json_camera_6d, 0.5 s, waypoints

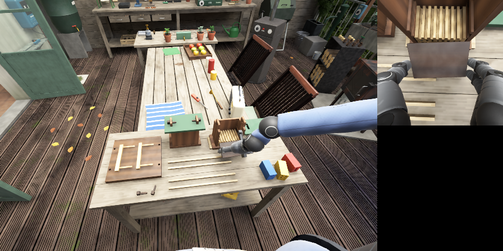R 258 144 945, -7 27 96, 100 -4 9, 131, tips 0 -79 177, 15 73 178, -15 76 178. Base. Camera 862, 0 -68 -73
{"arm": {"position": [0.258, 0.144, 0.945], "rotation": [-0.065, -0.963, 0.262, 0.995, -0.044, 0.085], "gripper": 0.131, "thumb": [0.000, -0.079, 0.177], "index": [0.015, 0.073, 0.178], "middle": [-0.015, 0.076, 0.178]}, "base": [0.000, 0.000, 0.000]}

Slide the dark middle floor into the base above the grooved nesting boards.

{"arm": {"position": [0.260, 0.131, 0.955], "rotation": [-0.064, -0.966, 0.249, 0.995, -0.043, 0.086], "gripper": 0.116, "thumb": [0.000, -0.061, 0.179], "index": [0.015, 0.057, 0.180], "middle": [-0.015, 0.060, 0.180]}, "base": [0.000, 0.000, 0.000]}
